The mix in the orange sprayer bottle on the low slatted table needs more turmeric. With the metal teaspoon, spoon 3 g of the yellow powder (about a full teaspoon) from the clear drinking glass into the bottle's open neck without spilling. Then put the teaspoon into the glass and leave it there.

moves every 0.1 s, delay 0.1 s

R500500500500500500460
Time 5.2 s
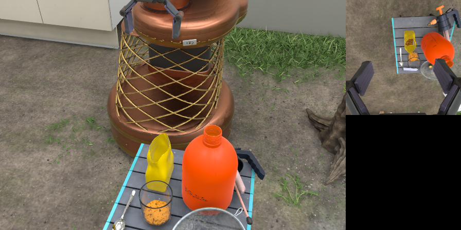C540 R488587422500600500597500477096e493487469

R496504491500500500460
R491511475500500500460
R487521465500500500460
R487530462500500500460
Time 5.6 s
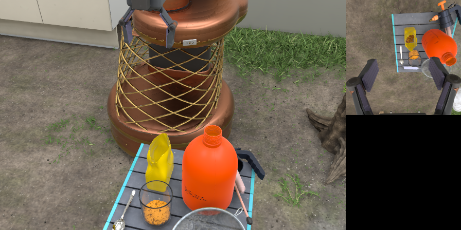C540 R485590415500600500597500477079e492489464

R488537465499500500460
R488542467499500500460
R488543469499500500462
R490546471
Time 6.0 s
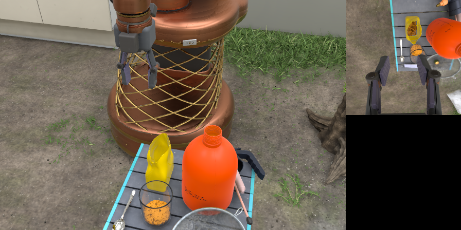C540 R480606400500600501597500477043e487502446

R491547474
R491547476
R492549478
R493550479
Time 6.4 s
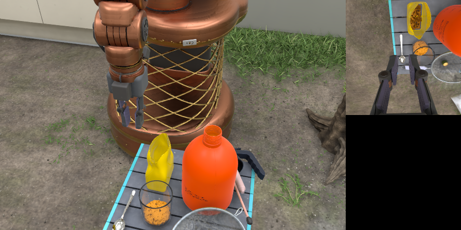C540 R477626390500600502597500477018e483519432

R493550480
R494551483
R495551486
R495553488
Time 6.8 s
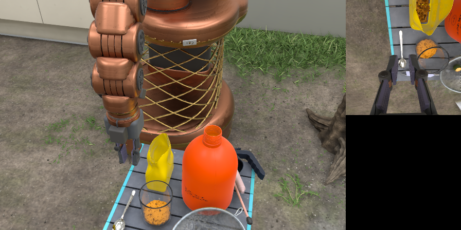C540 R474648382500600502597500477018e479537421

R496550490
R497547493
R499541496
R499534497
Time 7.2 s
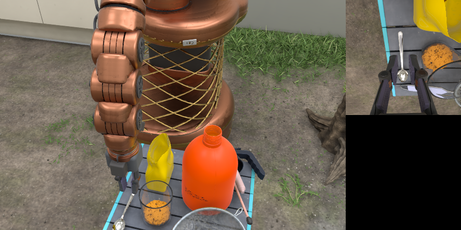C540 R472669378500600501597500477018e477556414

R500523499
R500510500
hold
hold
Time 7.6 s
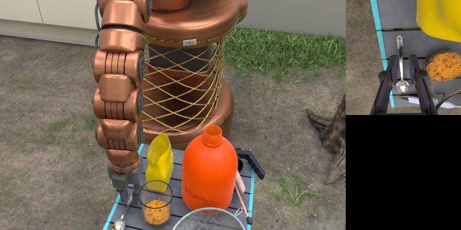C540 R472676377500600501597500477018e476565413

hold
hold
hold
hold
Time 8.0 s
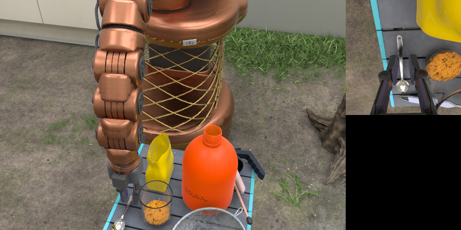C540 R472676377500600500597500477018e476565413

hold
R499501500
R499503501
R498505501500499500500
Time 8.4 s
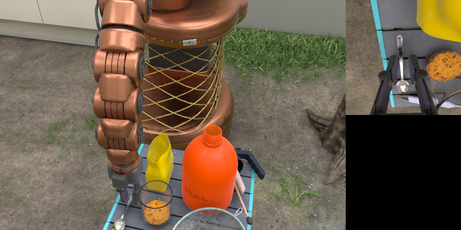C540 R472677377500600500597500477018e476565413

R498506501
R498506501
R499506501
R500506501
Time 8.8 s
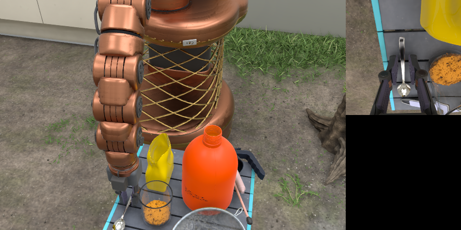C540 R471679378500600500598500478018e476567413

R500506501
R500506500
R500506500
R500500500
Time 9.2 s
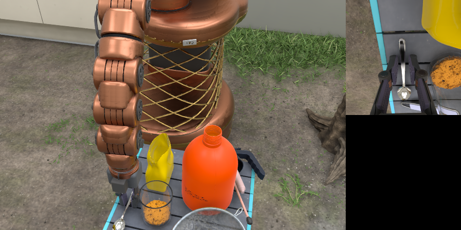C540 R471681378500600500598500478018e475569412

hold
hold
hold
hold
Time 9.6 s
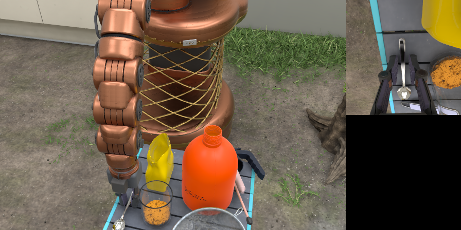C540 R471681378500600500598500478018e475569412

hold
R500500500500500500489
hold
hold
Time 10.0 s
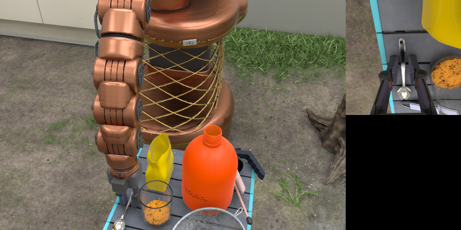C540 R471681378500600500598500478015e475569412

hold
R500499501500500500497
R500494501
R500485500
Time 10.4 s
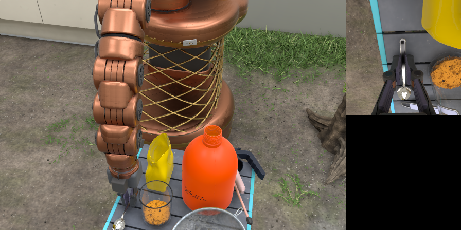C540 R471681378500600500598500478008e475569412

R500468499
R500454499
R500447498
R500453498
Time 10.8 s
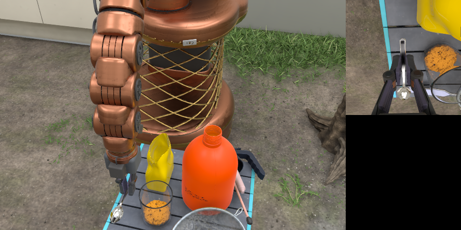C540 R471666378500600500598500478007e476558414

R500470499
hold
hold
hold
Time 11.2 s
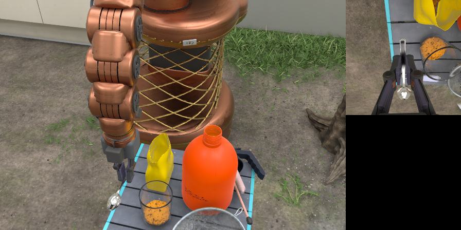C540 R472656378500600500598500478007e477548417

hold
R501496499497507495500
R503492498495514490500
R504489497494519486500
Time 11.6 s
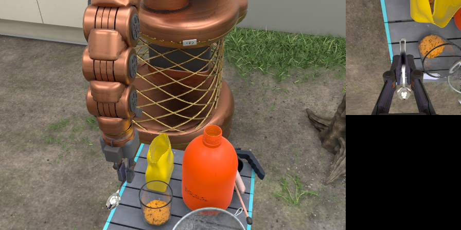C540 R472655377505600497596495471007e476547417

R506489496494521483500
R507489495495522481500
R508490496496521481500
R509490496497521480500
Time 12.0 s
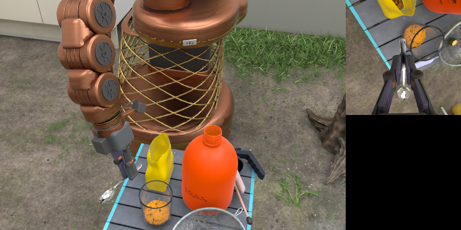C540 R475650376527595485578470445007e464544422

R509490496498520479500
R509490496500519479500
R509489495501519478500
R508489495502518477500
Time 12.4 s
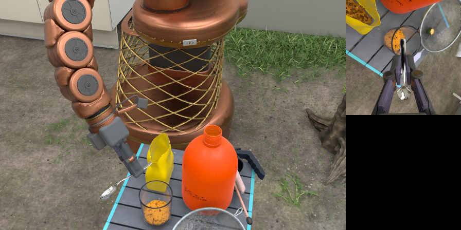C540 R479646374547584473546450427007e454546429

R508490495503517476500
R509491496504516476500
R509491495504515476500
R509490495505514475500
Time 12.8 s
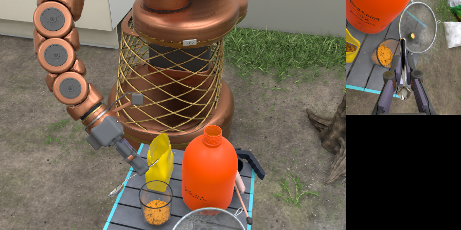C540 R482642372565566462508445417007e446553433

R508490495506513475500
R509489495507511474500
R509490495507509473500
R510492495508508473500
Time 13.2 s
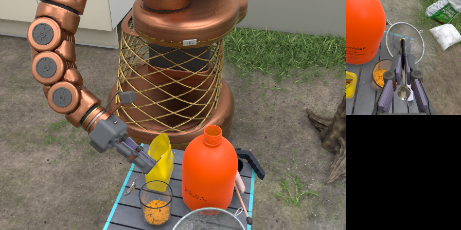C540 R486637370578543454473457414007e443562436

R510492495508507473500
R510492495508505474500
R509495496508504476500
R507497496507502479500
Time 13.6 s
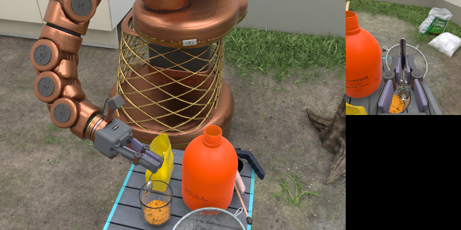C540 R490634368585518450453482413007e443574434

R505501498506501482500
R503502499503501489500
R502501500501500496500
hold
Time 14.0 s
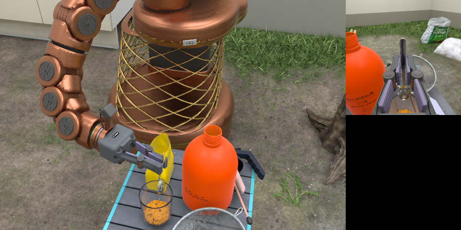C540 R492634367586503449449499414007e444583432

hold
hold
hold
R501519499
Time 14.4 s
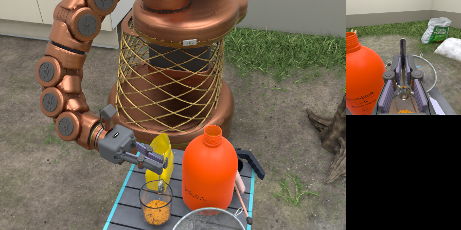C540 R492634367586503450450499414007e444584432

R502536499
R503542499
R502537499
R502530499
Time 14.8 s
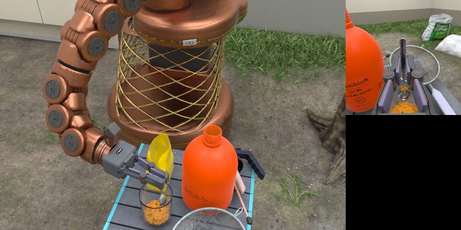C540 R493647366587503450450499413007e447595430

R501523499
R501513499
R500508500
R501504499503501505500
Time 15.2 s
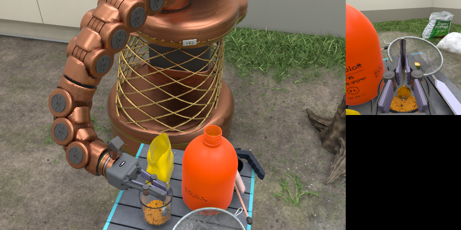C540 R494656366586503450450499413007e449605428

R504501497505500509500
R506500497506500511500
R506500497507500511500
R504500498507500511500e496468494
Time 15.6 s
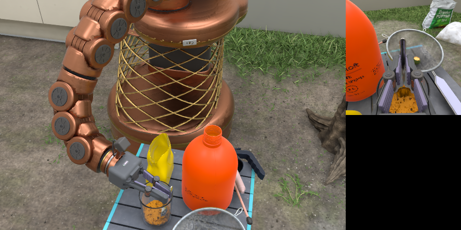C540 R495657365585517450450499414007e450598428

R500502500505500509500e493476496
R495500503503500506500
R494500504502500503500
R496502503503500505500
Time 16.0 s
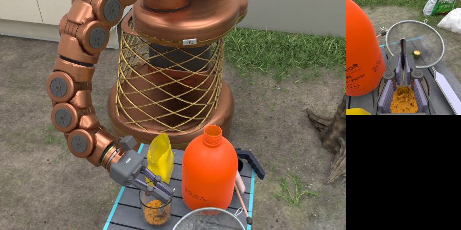C540 R495657365582529452450499414007e449588426

R499502500505500508500
R500502499506500510500
R499502500506500510500
R498503501505500509500
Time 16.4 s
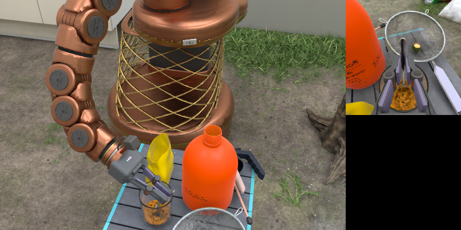C540 R494659366578544454450499414007e449580425

R499502501505500508500
R499503501504500507500
R501502501503500506500
R500500500503500504500
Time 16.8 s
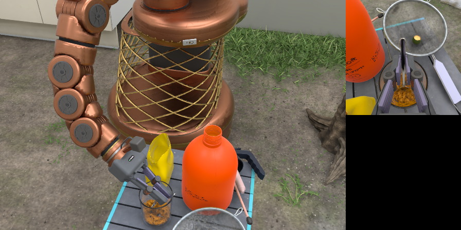C540 R494660366573553457450499413007e450576424

R501497499503500503500
R502495498503500504500
R505494498503500506500
R505493497504500507500
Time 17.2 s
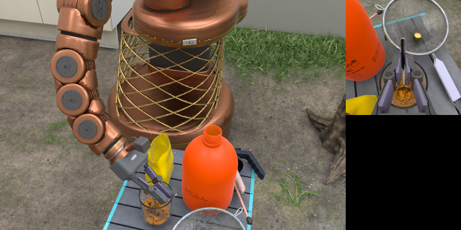C540 R494658366570559459450500413007e452572423

R504493496504500508500
R505496497505500509500
R505500497506500510500
R506502496506500511500
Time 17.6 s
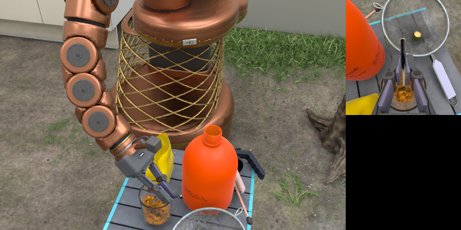C540 R496656364562569464450499413007e458564421

R508500496506500511500
R507499496506500511500
R507498496507500512500
R508497495508500514500
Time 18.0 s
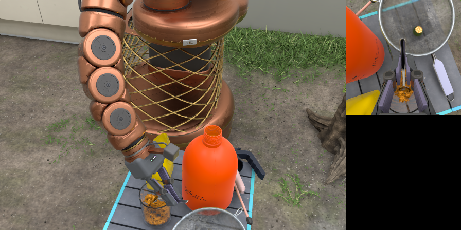C540 R499657363550581471450499413007e467558418

R509496495509500515500
R507492497507500512500
R505485497504501508500
R505473498503501505500
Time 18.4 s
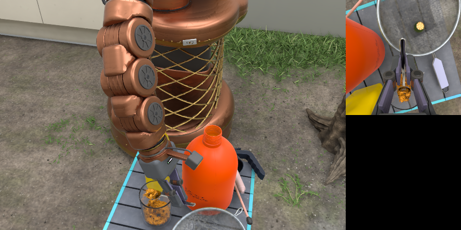C540 R503654361534592480451499413007e480553415

R507464501502500503500
R512457504502500503500
R520454507503500503500
R528455509503500503500
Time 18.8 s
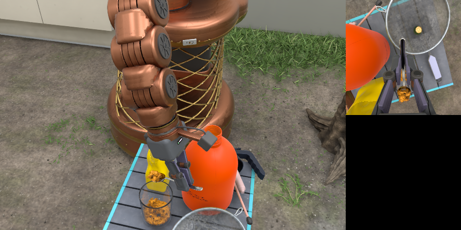C540 R507638361528594483450499413007e486542417

R534460510503500503500
R540464512503499504500
R543470513503499504500
R545476513503500503500
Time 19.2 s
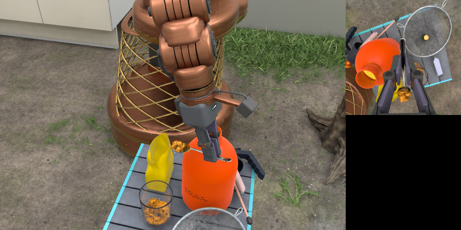C540 R521621366522596486451499413007e500528424

R544482514503500503500
R538492512502500502500
R530500509502500502500
R517502505
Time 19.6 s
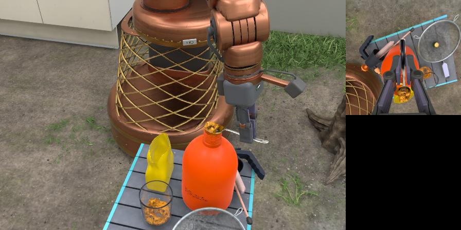C540 R538615372518598489450499413007e515523429

R506501501
R500500500
hold
hold
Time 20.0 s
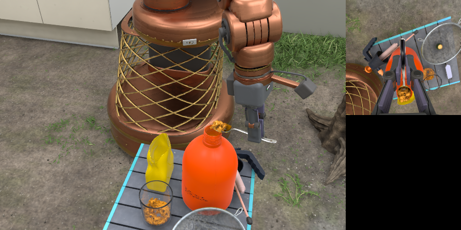C540 R541616372517598490450500413007e518524429

hold
R496498502496500493500
R492495503492500486500
R490491504491501484500
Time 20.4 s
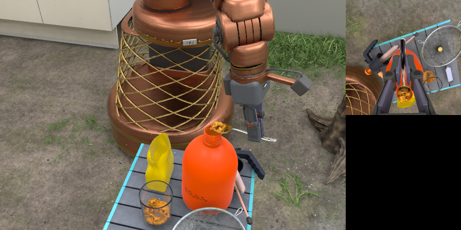C540 R540615373524596486450500413007e517523430

R492489504491500484500
R493489505490500484500
R493491505490500484500e460497510
R492491506491500485500e459501510
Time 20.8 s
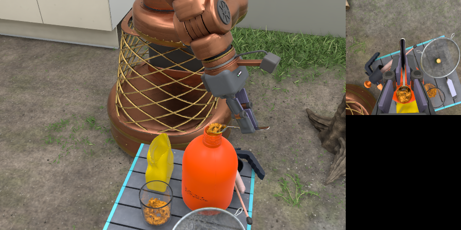C540 R537612375547584473450500413007e502517434

R489491505491500485500e453506509
R490493506490500484500e449514508
R490496507491499484500e449520508
R488497506491499484500
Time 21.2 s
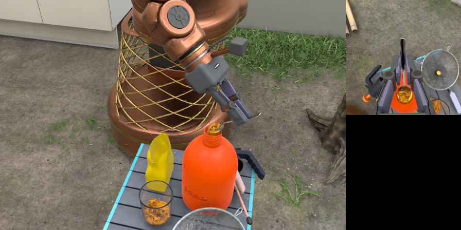C540 R533608377564567462449500414007e482520438

R487497506490500484500
R488497508490500484500e453534514
R488495507491499484500
R487495506491499484500
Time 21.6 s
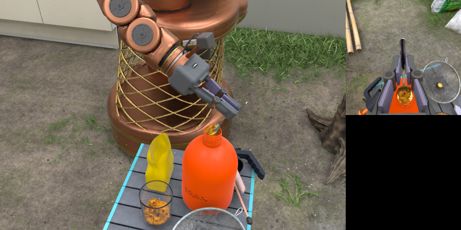C540 R528607380577544454449500414007e461533443

R487496506490500484500
R487496507490500483500e472538509
R487496506491500485500e480530504
R494487503e489508505
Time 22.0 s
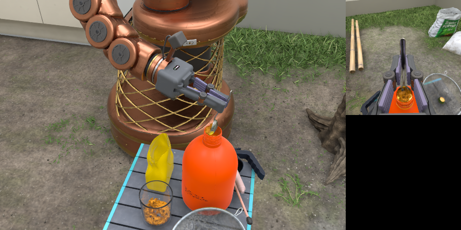C540 R523605383585518450449500414007e447548448

R498479498499499499500e499486502
R490488491501499503500
R476506483502500503500
R468522479502500503500
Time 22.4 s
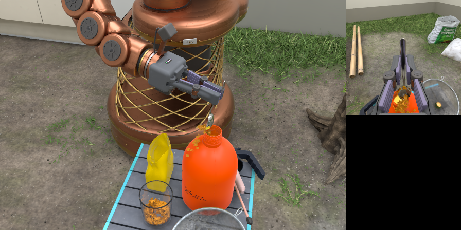C540 R518600381585516450450499414007e445546449

R467529479502500503500
R468535480502500503500
R470538481502501503500
R473541483502501503500
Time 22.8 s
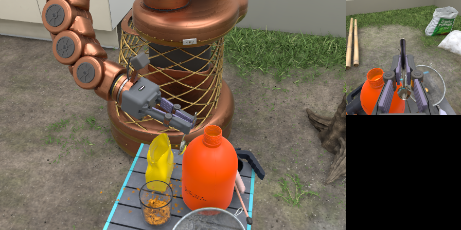C540 R505612372585521451450500413007e444552441

R476541484502501503500
R482543489502501503500
R487540492501501503500
R494526496501501502500
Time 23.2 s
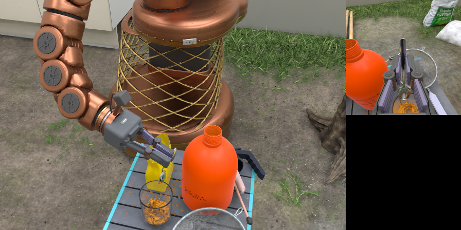C540 R495630366584526452450500413007e444565433

hold
hold
hold
hold
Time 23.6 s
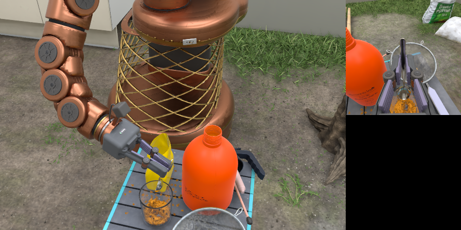C540 R494634365583527451450500414007e445570431

hold
hold
hold
R500519500
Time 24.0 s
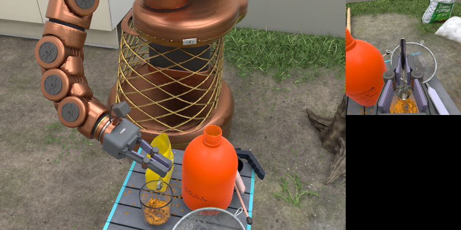C540 R495634365583527451449500414007e445569431

R501537499
R503543499
R502537498
R502528498
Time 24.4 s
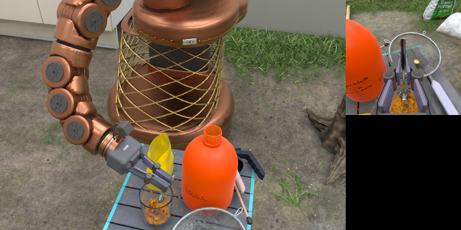C540 R495648365583527452450500414007e448580429

R501522500
R501513499
R499509500
R496504502
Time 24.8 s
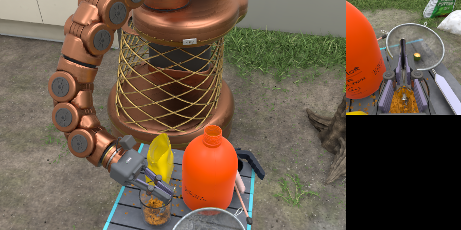C540 R496656365583527451450500414007e451590427

R494501503501500502500
R496501502503500505500
R499502501505500508500
R500502501506500510500
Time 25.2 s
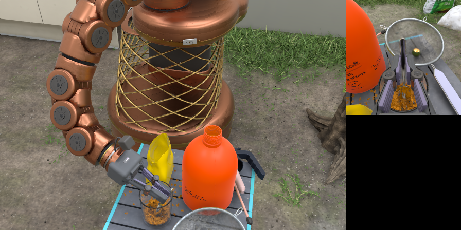C540 R494658366582532452449500414007e450589427

R500502500506500511500
R500503501506500510500
R499504501506500509500
R498503501505500508500
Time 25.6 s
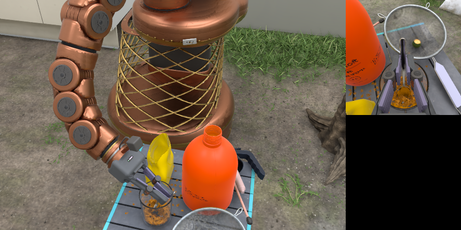C540 R494659366576547456450500414007e451580426

R499502500503500507500
R500499500502500505500
R501497499502500504500
R502495499503500504500
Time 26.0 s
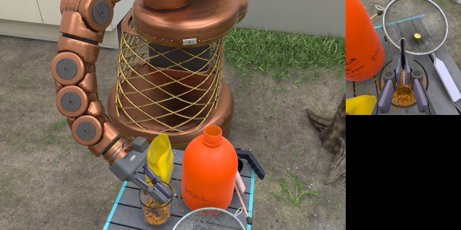C540 R494659366571556458450499414007e453575425

R505494499504500505500
R506494498504500506500
R505494497504500507500
R505496496505500509500
